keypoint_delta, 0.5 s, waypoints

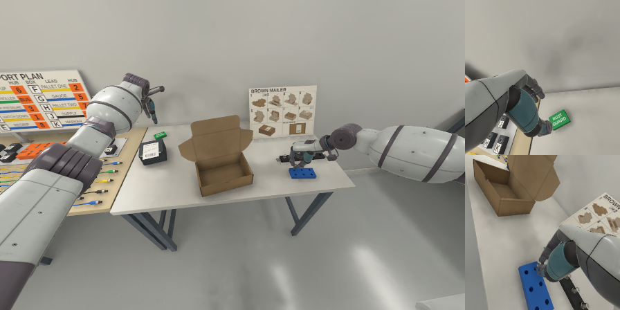R 313 570 506, 1 100 0, -73 0 68, 0, tips 21 45 153, 24 71 155, 9 56 79. L -465 486 797, 1 100 0, 58 0 -81, 61, tips 21 -17 153, 30 -99 154, 6 -99 154. Base. Head -7 45. Camera 1483, 0 71 71, 100 0 0

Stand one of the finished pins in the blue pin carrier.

R500506500500500500500500500t503512496i502488496m500500500 L501500499500501496495500504t500500500i500500500 B499500500
